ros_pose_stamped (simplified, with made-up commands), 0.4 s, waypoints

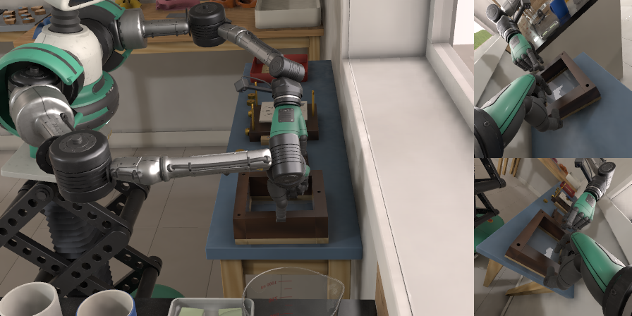R 536 -311 925, 0 12 -99, -1 99 12, 20, tips 16 23 106, 17 71 108, 6 44 74, -10 40 66, -21 39 60. L 535 -156 924, 0 -12 -99, 1 99 -12, 20, tips 16 -22 106, 17 -71 108, 6 -44 74, -10 -40 66, -22 -39 60. Base. Camera 570 -1276 1552, -10 88 -47, 99 8 -7
right_pose: {position: {x: 0.5361, y: -0.3114, z: 0.9248}, orientation: {x: -0.005, y: 0.998, z: 0.062, w: 0.000}}
right_gripper: {position: 0.0196}
right_thumb: {thumb_x: 0.0164, thumb_y: 0.0227, thumb_z: 0.1065}
right_index: {index_x: 0.0167, index_y: 0.0711, index_z: 0.1077}
right_middle: {middle_x: 0.0062, middle_y: 0.0436, middle_z: 0.0744}
right_ring: {ring_x: -0.0096, ring_y: 0.0402, ring_z: 0.0660}
right_little: {little_x: -0.0213, little_y: 0.0390, little_z: 0.0599}
left_pose: {position: {x: 0.5354, y: -0.1557, z: 0.9243}, orientation: {x: 0.003, y: 0.998, z: -0.059, w: 0.000}}
left_gripper: {position: 0.0200}
left_thumb: {thumb_x: 0.0165, thumb_y: -0.0224, thumb_z: 0.1063}
left_index: {index_x: 0.0167, index_y: -0.0714, index_z: 0.1075}
left_middle: {middle_x: 0.0065, middle_y: -0.0435, middle_z: 0.0739}
left_ring: {ring_x: -0.0100, ring_y: -0.0399, ring_z: 0.0658}
left_little: {little_x: -0.0216, little_y: -0.0394, little_z: 0.0597}
base: {forward: 0.0000, left: 0.0000, turn_left: 0.000}

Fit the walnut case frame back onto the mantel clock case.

right_pose: {position: {x: 0.5367, y: -0.3108, z: 0.8921}, orientation: {x: -0.005, y: 0.998, z: 0.062, w: 0.001}}
right_gripper: {position: 0.0199}
right_thumb: {thumb_x: 0.0163, thumb_y: 0.0227, thumb_z: 0.1065}
right_index: {index_x: 0.0164, index_y: 0.0717, index_z: 0.1081}
right_middle: {middle_x: 0.0067, middle_y: 0.0437, middle_z: 0.0738}
right_ring: {ring_x: -0.0104, ring_y: 0.0400, ring_z: 0.0665}
right_little: {little_x: -0.0203, little_y: 0.0390, little_z: 0.0597}
left_pose: {position: {x: 0.5343, y: -0.1560, z: 0.8912}, orientation: {x: -0.003, y: 0.998, z: -0.059, w: 0.000}}
left_gripper: {position: 0.0202}
left_thumb: {thumb_x: 0.0167, thumb_y: -0.0219, thumb_z: 0.1063}
left_index: {index_x: 0.0162, index_y: -0.0719, index_z: 0.1072}
left_middle: {middle_x: 0.0065, middle_y: -0.0435, middle_z: 0.0740}
left_ring: {ring_x: -0.0101, ring_y: -0.0404, ring_z: 0.0653}
left_little: {little_x: -0.0210, little_y: -0.0392, little_z: 0.0590}
base: {forward: 0.0000, left: -0.0001, turn_left: 0.000}
